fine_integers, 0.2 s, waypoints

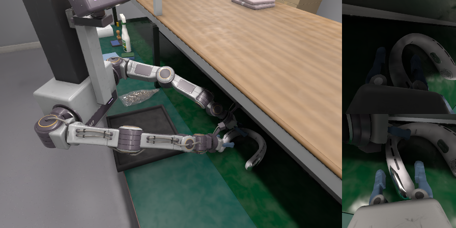R 619 85 36, 57 66 -49, 81 -55 21, 64. L 695 183 36, 83 6 -56, 21 -95 21, 55. Base. Camera 566 -588 757, -21 72 -66, 96 28 0
61943,8454,3619,-21107,-12836,-13858,6400,69519,18329,3567,26657,4393,14244,5500,0,0,0

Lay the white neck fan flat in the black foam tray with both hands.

61947,8449,3623,-21110,-12833,-13860,2400,69521,18335,3581,26656,4394,14248,1500,6,10,-3
